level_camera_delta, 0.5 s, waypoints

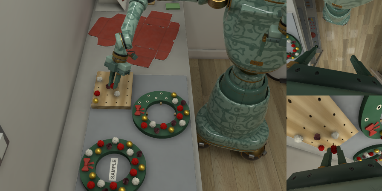R -134 1000 979, -26 90 -34, 80 0 -60, 17. L 521 793 936, 0 100 0, 96 0 -28, 110. Base. Camera 1105, 0 74 67, 100 0 0

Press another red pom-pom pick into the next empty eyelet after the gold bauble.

R610495492500500500494 L500500500500500500500 B500500500
